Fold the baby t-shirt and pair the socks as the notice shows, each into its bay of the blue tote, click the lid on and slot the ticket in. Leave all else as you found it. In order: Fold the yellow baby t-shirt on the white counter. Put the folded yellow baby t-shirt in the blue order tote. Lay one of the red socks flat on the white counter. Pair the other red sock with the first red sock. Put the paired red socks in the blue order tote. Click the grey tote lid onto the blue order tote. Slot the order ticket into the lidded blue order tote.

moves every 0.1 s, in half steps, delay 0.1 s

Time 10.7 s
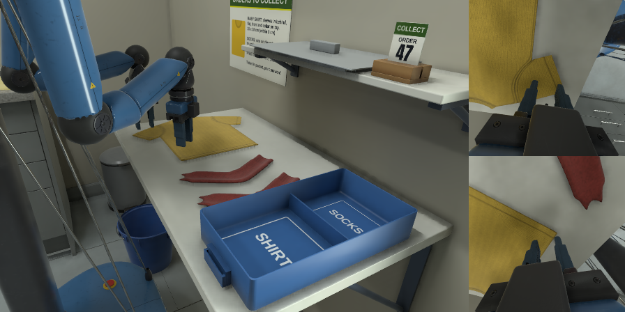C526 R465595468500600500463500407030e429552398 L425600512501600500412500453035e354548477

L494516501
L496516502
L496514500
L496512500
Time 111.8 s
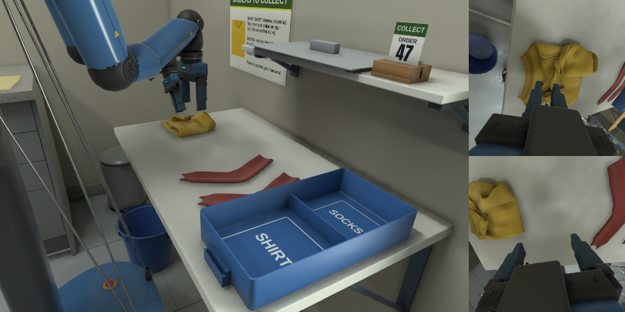C526 R470573491500600499557499418089e439531420 L451595545526589462551454427020e388533504

L497472494515500510497
L497474492515500510497
L499476492517500512500
L499478490516500512497
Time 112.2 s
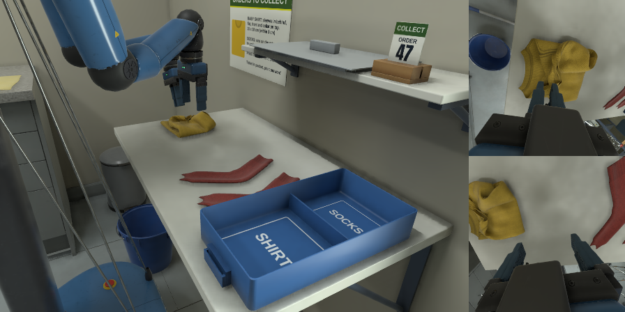C526 R470573491500600499557499418089e439531420 L451589544518595474554468422014e387534500

L499482488513500511500
L500484486513500509500
L502484486513500509500
L502484482513500509497
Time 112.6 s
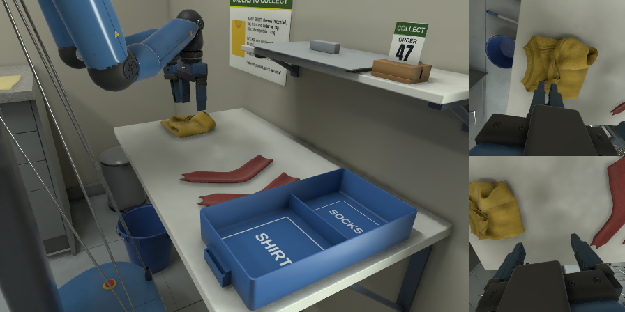C526 R470573491500600499557499418089e439531420 L451585541510598485556482419011e386535497

L502486480513500509500
L503486477513500509500
L505486475513500509500
L504492479509500507500
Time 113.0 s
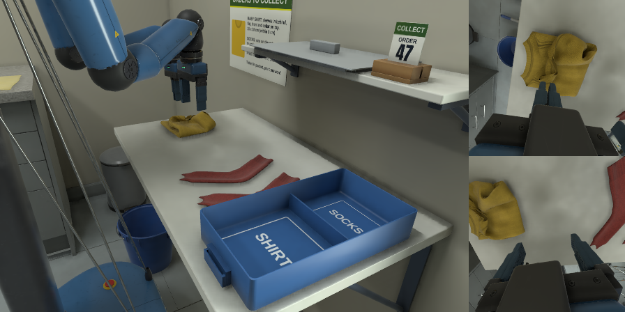C526 R470573491501600499557499418089e439531420 L451582537504600495557494418006e385535494

hold
L500500498500500502504
L500500500500500500504
L500498500500500500504
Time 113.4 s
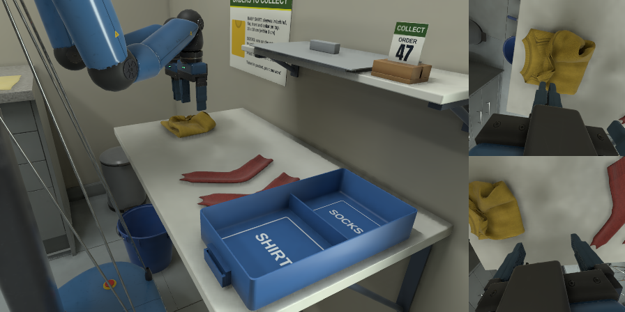C526 R470573491500600499557499418089e439531420 L452581534500600500557500418006e384535493

L500498500500500500503
L500500500500500500497
L500500500
hold
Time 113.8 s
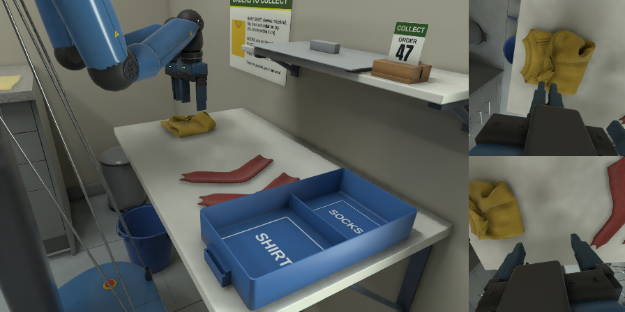C526 R470573491500600499557499418089e439531420 L452581534500600500557500418010e385535493

hold
hold
L500506500500508500506
L502514498500516500514
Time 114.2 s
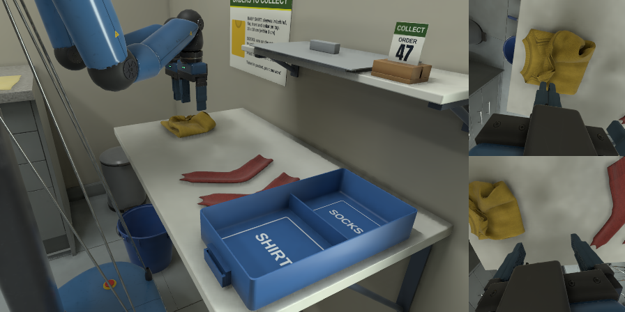C526 R470573491500600499557499418089e439531420 L452581534500600500557500418005e385535493

L502518498500520500500
L504520498500522500524
L504524498500524500500
L502524498500526500511
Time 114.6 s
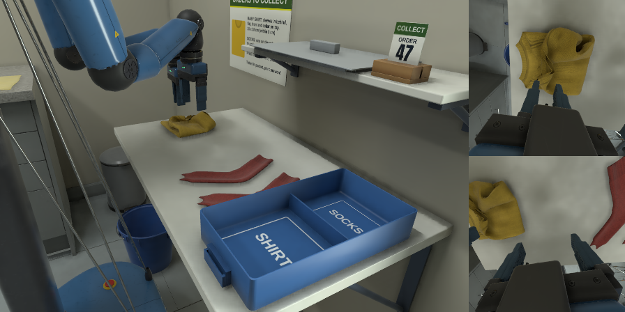C526 R470573491500600499557499418089e439531420 L453585534500600500543500410029e384535493

L502526498500528500500
L502526498500526500500
L502526498500520500500
L500526498500514500500
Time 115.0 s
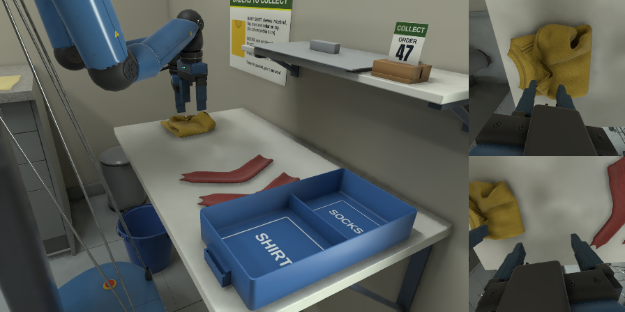C526 R470573491501600499557499418089e439531420 L453591534500600500524500403040e384535493

L500524498500512500500
L500524498500510500500
L500522500500510500500
L500520500500508500500
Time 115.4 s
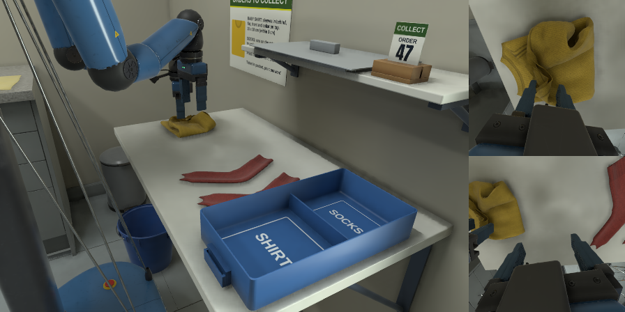C526 R470573491500600499557499418089e439531420 L453597533500600500516500401040e384535493

L500518500500508500500
L500514500500506500500
L500508500
hold
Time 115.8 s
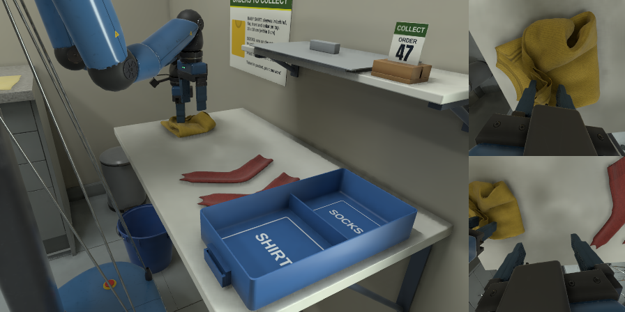C526 R470573491500600499557499418089e439531420 L453600533500600500511500401040e385535493

hold
hold
L500498500500502500492
hold
L500500500500500500492
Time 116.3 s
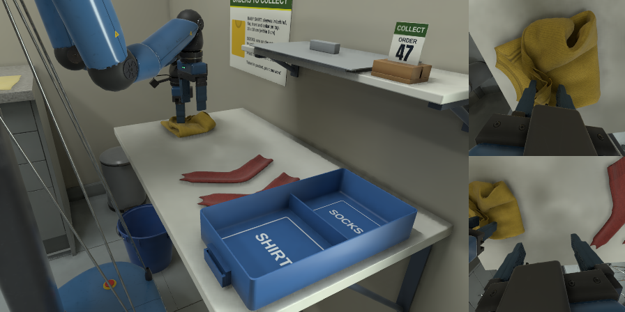C526 R470573491500600499557499418089e439531420 L453600533500600500510500400040e385535493

hold
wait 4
L500498500500500500492
L500500502
L498500504500500500490
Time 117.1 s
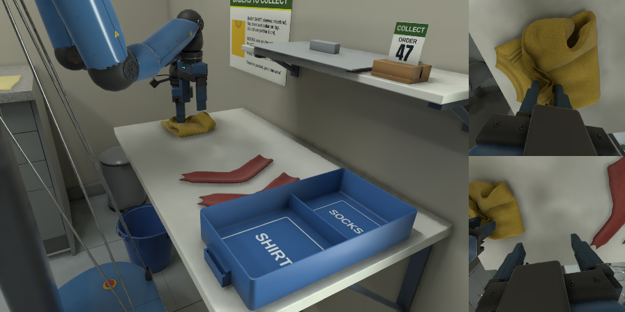C526 R470573491500600499557499418089e439531420 L453601533499600500510500401032e385535493

hold
L500498502
L500500504502500500490
L498500504502500500490
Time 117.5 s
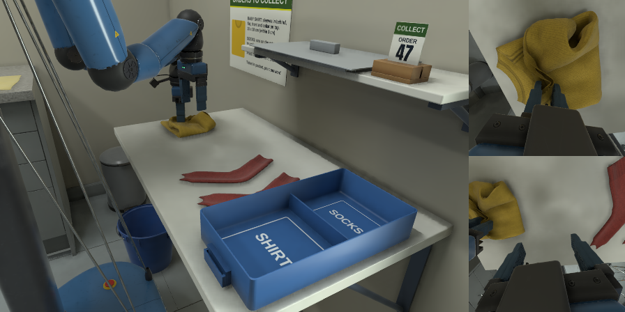C526 R470573491500600499557499418089e439531420 L453601534500600500510500401022e385535493

L498500502500500500494
L500498502500500500494
L500498502500500500494
L500500502
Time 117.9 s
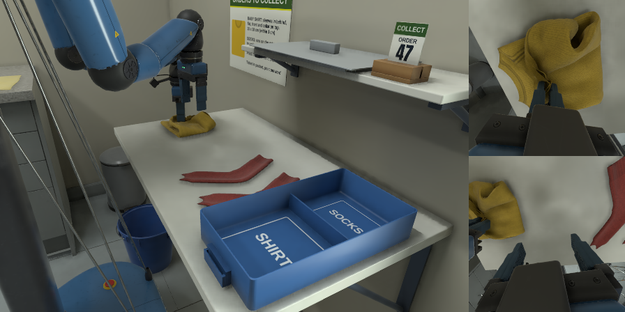C526 R470573491500600499557499418089e439531420 L453601535500600500510500401012e385535494

hold
L498498502498496498500
L496494502498490496500
L492492503496486496500
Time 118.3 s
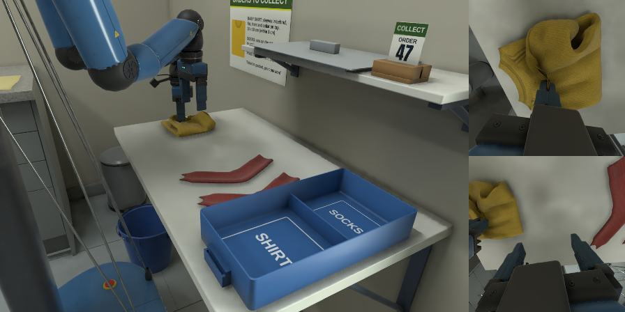C526 R470573491500600499557499418089e439531420 L453600535500600499511499401004e385535494

L492492503494484497500
L490492503494480497500
L490492503493478495500
L491492505493478495500
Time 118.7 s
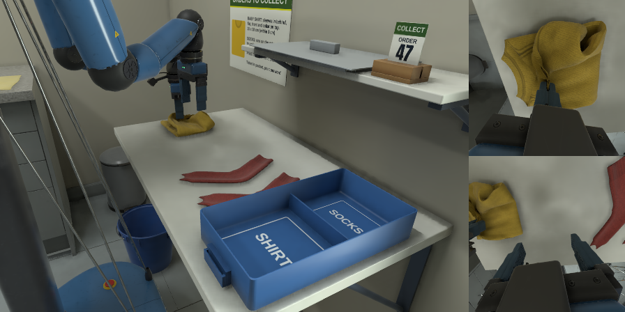C526 R470573491500600499557499418089e439531420 L451599536503600496524495403004e384535493

L491490505493478495500
L489492505491476495500
L489494505491474495500
L489494507491474493500
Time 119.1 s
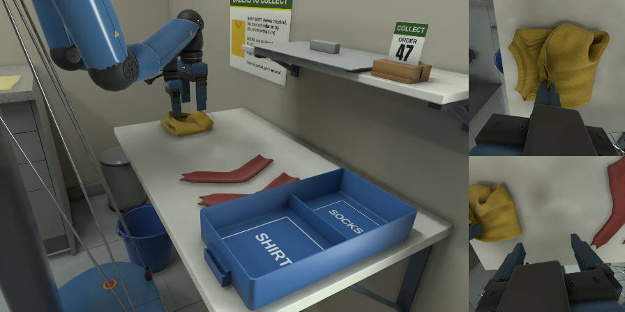C526 R470573491500600499557499418089e439531420 L449597537508599491540488409004e382535493

L489496505491474493500
L489498505489474495500
L489500507489474495500
L489500507487476495500
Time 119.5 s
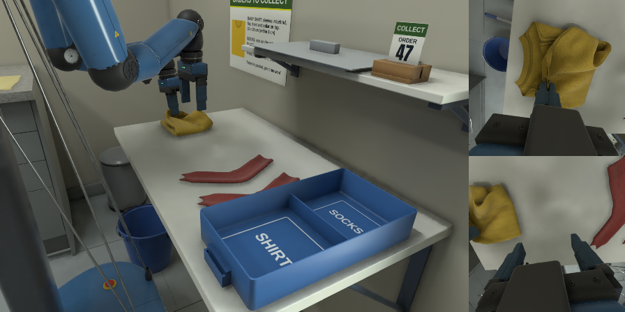C526 R470573491500600499557499418089e439531420 L447596538515598486556480420004e380535492

L489500505485478496500
L489502505486478498500
L489504505486478498500
L489502505487480495500
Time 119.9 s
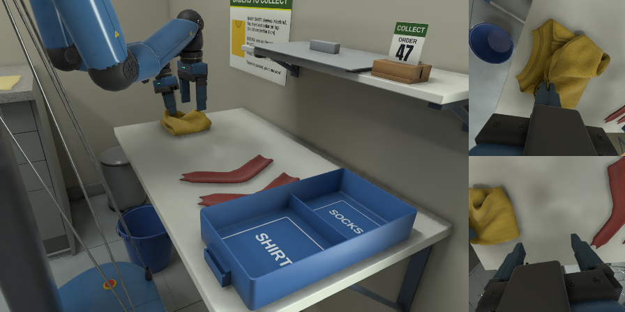C526 R470573491500600499557499418089e439531420 L444596540521595479569470434004e379535492

L489502505487480495500
L489504505488480497500
L491506505490482497500
L493506505490484497500
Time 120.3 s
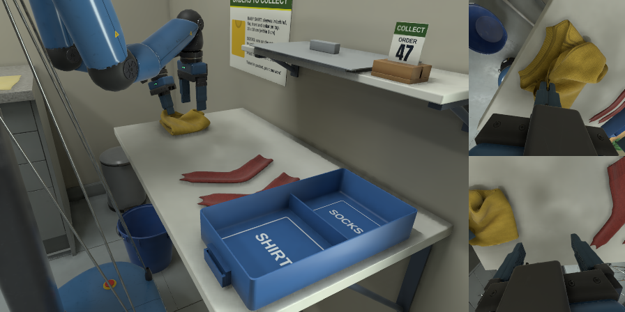C526 R470573491500600499557499418089e439531420 L442597541528592473577462449004e379535492

L490506503490484499500
L492504503490484499500
L492504503492486497500
L496504502496492496500
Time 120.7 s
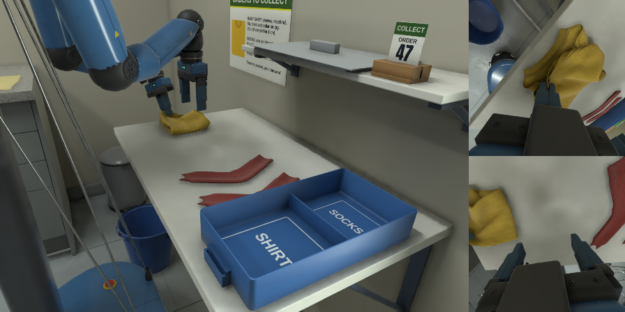C526 R470573491500600499557499418089e439531420 L440599542532590470582457462004e379535493

L498502500498496500500
hold
hold
hold
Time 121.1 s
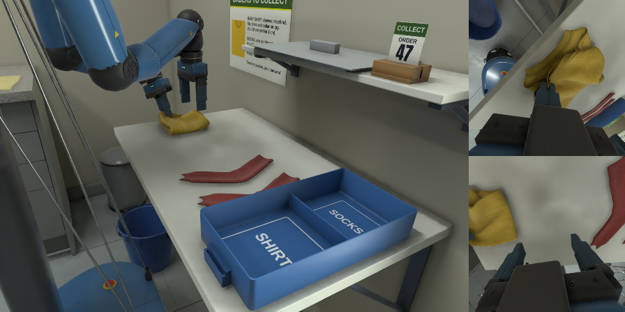C526 R470573491500600499557499418089e439531420 L439599542535589469583456466004e379535493

L500500500500500500504
hold
L500500500500500500507
hold
L500498500
hold
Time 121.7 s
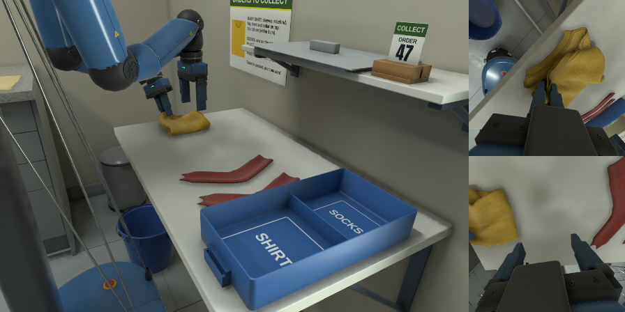C526 R470573491500600499557499418089e439531420 L439599542534589469583456466011e379535493

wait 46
L500500500500500500505
hold
L500498500
hold
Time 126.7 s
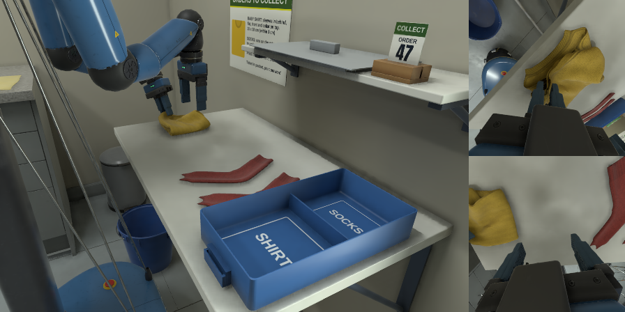C526 R470573491500600499557499418089e439531420 L439599542534589469583456466016e379535493

L498498502
L494498505500496502500
L491498507501494506503
L487496508503494508500
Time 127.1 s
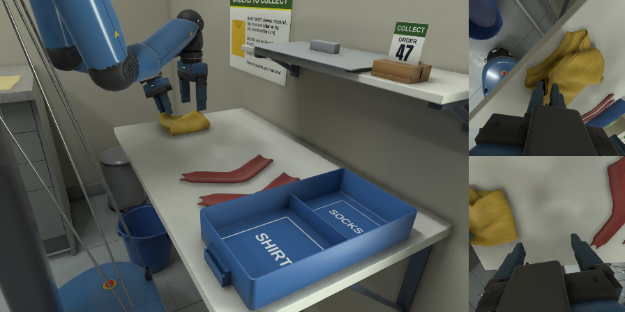C526 R470573491500600499557499418089e439531420 L439599543534589470584457468019e379535493

L489494509503494506500
L491494507501494506500
L494494505503492508506
L498490504505484511500
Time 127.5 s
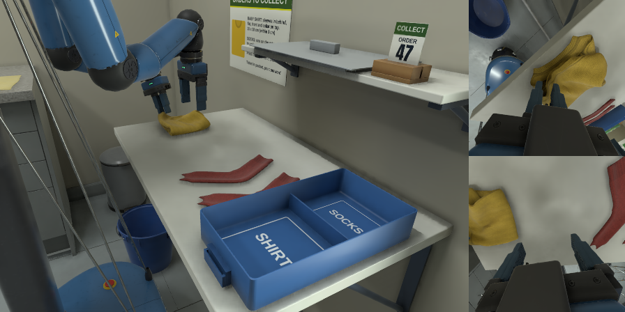C526 R470573491500600499557499418089e439531420 L436598545531591473588462471025e379535492

L504484502506480515505
L508478501506478517500
L508476503506478515505
L511474505504478516500
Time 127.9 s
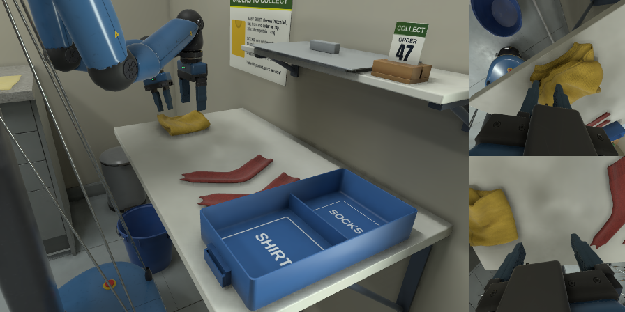C526 R470573491501600499557499418089e439531420 L438594546523595481595473484035e378536491

L513474505504478516505
L513476505506478515500
L513480505506478515505
L517484506505478511500
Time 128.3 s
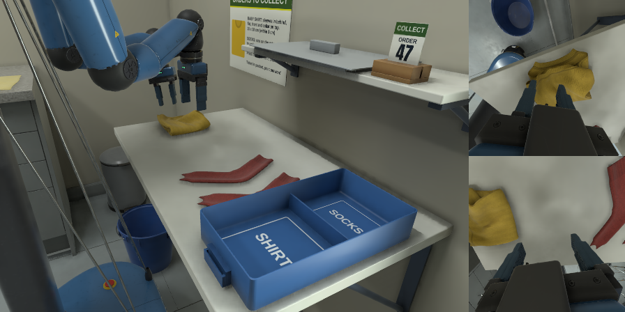C526 R470573491501600499557499418089e439531420 L440589547514598488599485500045e380535492

L519486504503478508505
L521486504503478506500
L525484503505478506505
L527486503503478506500
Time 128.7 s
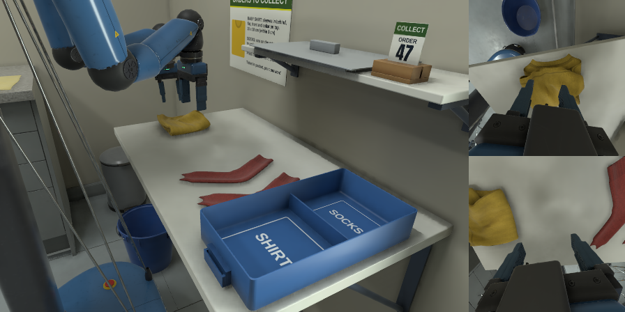C526 R470573491501600499557499418089e439531420 L445585547510599493598491516055e382535495

L529488503503478508505
L533488504503478508500
L535488504505478506505
L536490502505478506500
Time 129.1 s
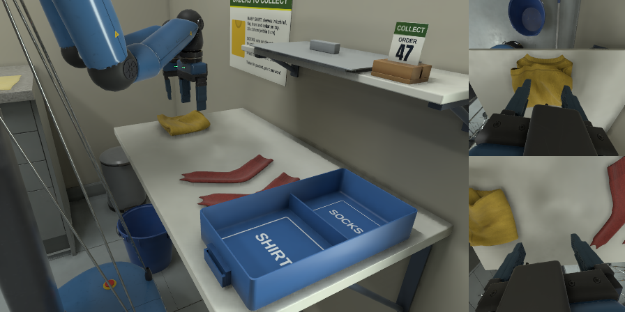C526 R470573491501600499557499418089e439531420 L451583548505600497594496533065e387534498

L538490502503476506505
L541490503503476506500
L530494503503484506500
L514498500
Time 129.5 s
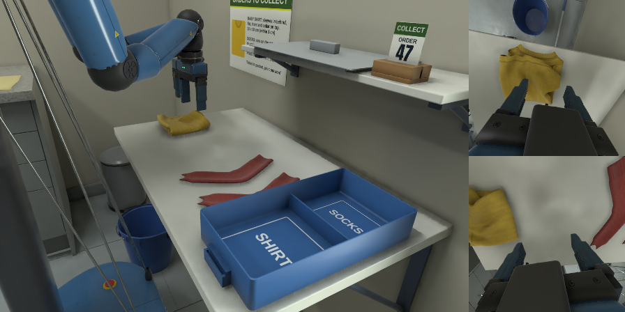C526 R470573491501600499557499418089e439531420 L460581549501600500588499548070e394533502

L502498500500498500500
hold
hold
L500500500
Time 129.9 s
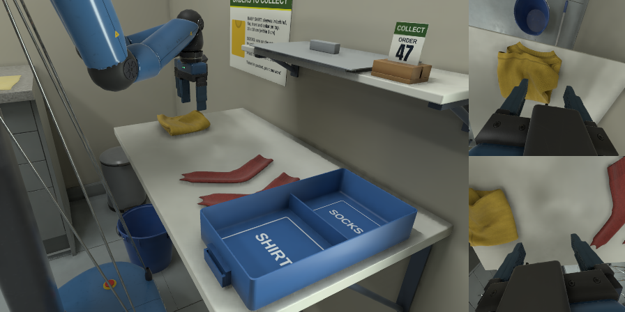C526 R470573491500600499557499418089e439531420 L460581549500600500587500550070e396532503

L504500502
L517502508500496500500
L532506514500492500500
L542508517500488500500
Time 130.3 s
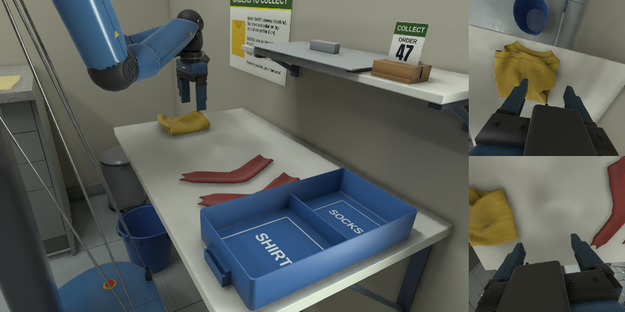C526 R470573491501600499557499418089e439531420 L463581550500600500586500552070e397532503

L546508519502486500500
L549508521502486500500
L549510521500486500500
L546512517500484500500
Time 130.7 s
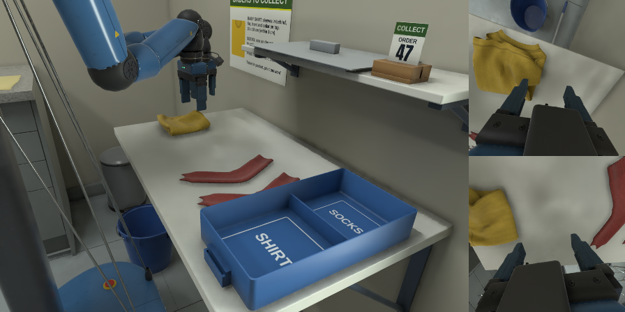C526 R470573491501600499557499418089e439531420 L473583554500600500580500560070e406528508

L542514511500482500500
L535516508502480498500
L531516507502478498500
L529518503500478500500
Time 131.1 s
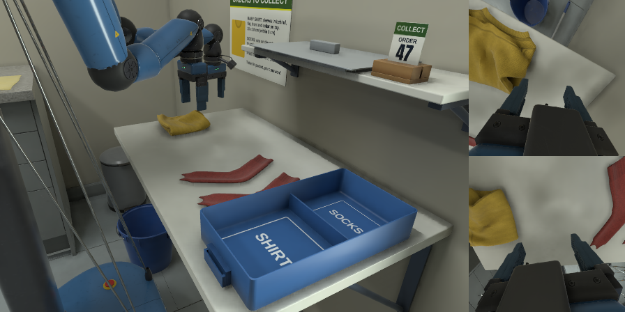C526 R470573491501600499557499418089e439531420 L482587557500600500570500571070e414523513

L528518501500480500500
L526518499500480500500
L522518497502480498500
L517518494502482498500
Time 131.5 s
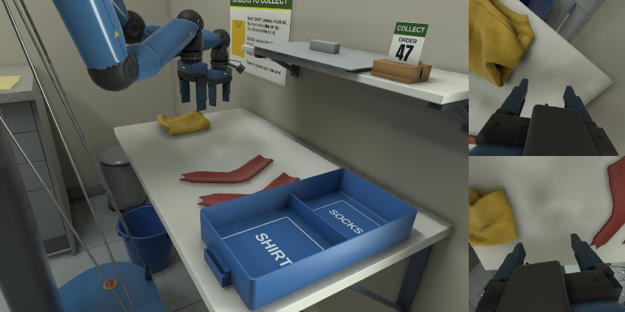C526 R470573491501600499557499418089e439531420 L488591557499600500558500582070e421519516

L513518492500484500500
L509514493500486500500
L505514493500488500500
L504508496500492500500
